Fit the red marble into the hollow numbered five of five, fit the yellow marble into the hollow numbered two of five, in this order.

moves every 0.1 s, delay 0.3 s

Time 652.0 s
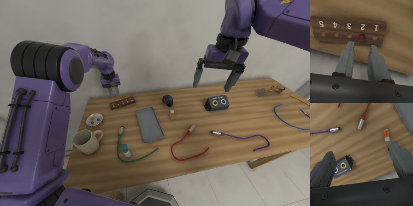C546 R548563328500600500402500521094e593523259 L438619380500600500405500468027e447531304

L499535500
L500523500
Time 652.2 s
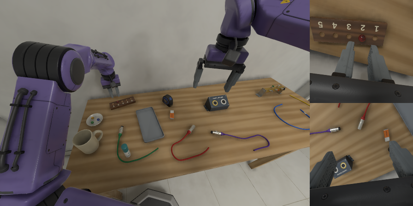C546 R548563328500600500402500521094e593523259 L438624380500600500405500468027e447532305

L500514499
L500508499
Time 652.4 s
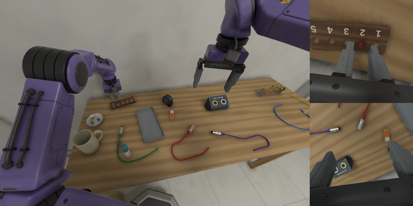C546 R548563328500600500402500521094e593523259 L438630380500600499405500469027e447535307

hold
hold
